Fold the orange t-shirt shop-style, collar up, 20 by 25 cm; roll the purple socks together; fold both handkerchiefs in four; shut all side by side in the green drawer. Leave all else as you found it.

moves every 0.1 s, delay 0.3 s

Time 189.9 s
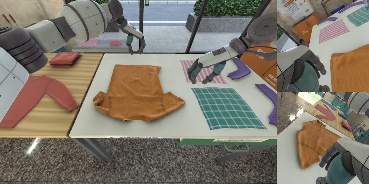C548 R571589347500600500401500517028t521533653i530582655m506582655e662541255 L493588422500600500403500474029t521467653i530417654m506417654e406540326 E500548

R473506501500495500500t500501500i500498500m500499500 L531506496500506499500t500500501i500501500m500501500e523502505
R473506500500495500500t501509498i500493498m500497499 L531506496501506500500t500497500i500502500m500502500e524502505
R473508500500496500500t500501500i501500500m500499500 L532507496501506500500t499504501i500498501m500499501e526504505
R474509500500496500500t500505499i500497499m500498500 L531507496500506499500e527505505
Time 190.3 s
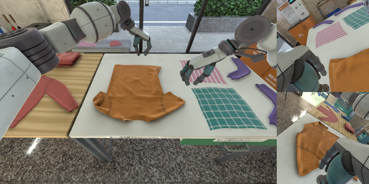C548 R561591347500600500401500512016t521539653i530575655m506576654e659542262 L504591421501600499402500482021t522462652i530421654m506421654e415542328 E500548

R475511501500496501500t499497501i500504501m500501501 L531508496500506499500e527504504
R476513501500496501500 L530510496500506500500
R479517500500497500500e491505514 L529513497500505500500
R484521500e493506510 L524519497501504500500
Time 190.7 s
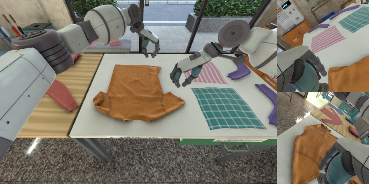C548 R550594347500600500400500505010t522543652i530572654m506574654e654544270 L518594419501600500400501491020t521462653i530421655m506421655e426544330 E500548

R490524501501499500500e495508506 L518524498501503500500
R493524500e497510503 L511526499
R495522500e498507502 L506525500
R496518500 L503521499
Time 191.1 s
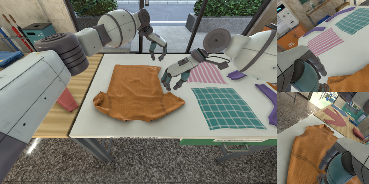C548 R541602347500600500400500501013t521541653i530575654m506575655e650547277 L530600418501600500400501499021t521463653i530421655m506421655e438546331 E500548

R497513500 L503515499
R499507500 L502507500
R500502500
hold
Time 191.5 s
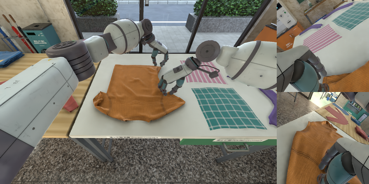C548 R538611347500600500400500500013t521541653i530575654m506575655e649550278 L533610417501600500400501500021t521463653i530421655m506421655e442552331 E500548

hold
R500502500 L500504500
R500505500 L500507500
R500507500 L500508500
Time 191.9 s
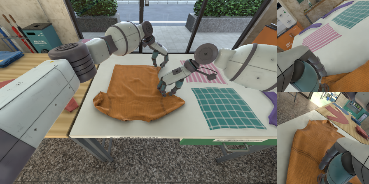C548 R538613347500600501400500500013t521541653i530575654m506575655e649551278 L534612417501600500400501500021t521463653i530421655m506421655e443553331 E500548

R500505500 L500506500
R500503500
hold
Lt501501501
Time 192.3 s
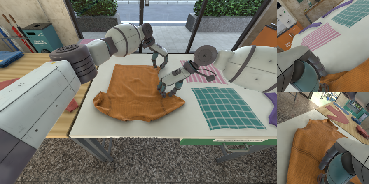C548 R538615347500600501400500500013t521541653i530575654m506575655e649552278 L534614417501600500400501500021t521463653i530421655m506421655e443554331 E500548

hold
Lt501499501i500502500m500502500
Lt501495500i500505500m500505500
Lt500494500i500506500m500505500
Lt500494500i500506500m500506500
Lt500494500i500506500m500506500
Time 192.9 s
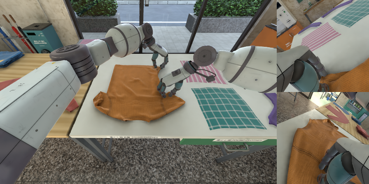C548 R538615348500600501400500500013t521541653i530575654m506575655e649552278 L534614417501600500400501500021t521463653i530421655m506421655e443554331 E500548

Lt501494500i500506500m500506500
L500505501t501494500i500506500m500506500
Rt501500501i500500501 Lt501494500i500507500m500506500
Lt500494499i500507499m500506499
